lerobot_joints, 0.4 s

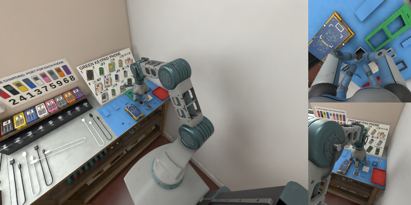R joints 79 -84 32 87 0 61 81, 528 -130 46, 0 0 -100, 23 -97 0, 30, tips 0 -25 157, 24 0 158, 0 24 157, -24 0 158. Torso joints 480. Base. Camera 4 119 667, 54 -37 -76, -57 -82 0
{"j1.pos": 79.3, "j2.pos": -83.6, "j3.pos": 32.0, "j4.pos": 86.6, "j5.pos": -0.3, "j6.pos": 61.3, "j7.pos": 81.1, "grip.pos": 19, "thumb_x.pos": 0.0, "thumb_y.pos": -24.6, "thumb_z.pos": 157.4, "index_x.pos": 24.2, "index_y.pos": 0.0, "index_z.pos": 157.6, "middle_x.pos": 0.0, "middle_y.pos": 24.3, "middle_z.pos": 157.5, "ring_x.pos": -24.3, "ring_y.pos": 0.0, "ring_z.pos": 157.6, "t1.pos": 480.1, "forward.pos": 0.0, "left.pos": 0.0, "turn_left.pos": 0.0}

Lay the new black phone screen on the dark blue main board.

{"j1.pos": 78.8, "j2.pos": -83.5, "j3.pos": 33.0, "j4.pos": 86.7, "j5.pos": -0.2, "j6.pos": 60.2, "j7.pos": 81.5, "grip.pos": 19, "thumb_x.pos": 0.0, "thumb_y.pos": -24.8, "thumb_z.pos": 157.5, "index_x.pos": 24.8, "index_y.pos": 0.0, "index_z.pos": 157.8, "middle_x.pos": 0.0, "middle_y.pos": 24.7, "middle_z.pos": 158.0, "ring_x.pos": -24.8, "ring_y.pos": 0.0, "ring_z.pos": 157.8, "t1.pos": 480.1, "forward.pos": 0.0, "left.pos": 0.0, "turn_left.pos": 0.0}
